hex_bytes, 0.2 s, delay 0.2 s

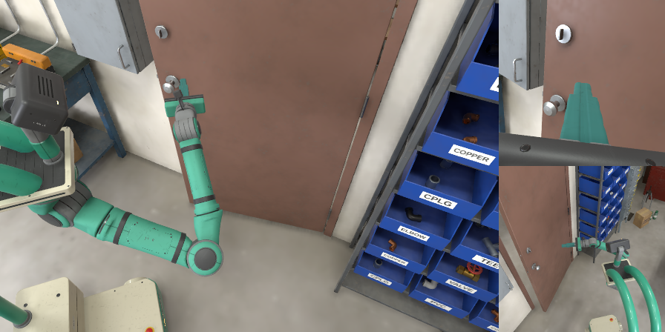R -244 807 1042, -17 10 98, 99 0 17, 0. Camera 2091, 0 78 63, 100 1 0

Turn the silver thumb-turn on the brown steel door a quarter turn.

867752A4E732822809FFB
